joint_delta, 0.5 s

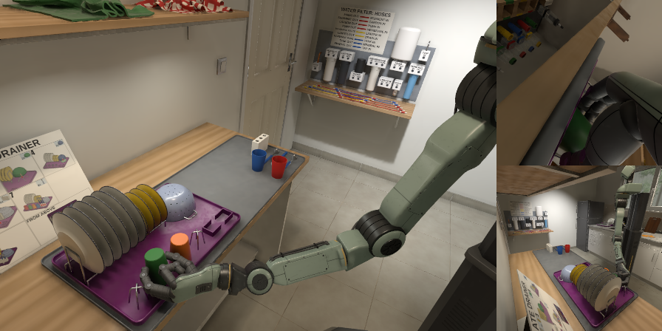R joints -78 16 62 35 17 -126, 319 688 66, 86 51 5, -51 86 0, 55, tips 20 18 149, 31 94 150, 8 91 150, -14 51 68. Torso joints 696. Base. Camera -251 768 726, 75 -42 -52, -44 -90 9

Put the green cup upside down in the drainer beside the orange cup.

R484478537572498428502t500500500i500500500m500503500r500499505 B500500500
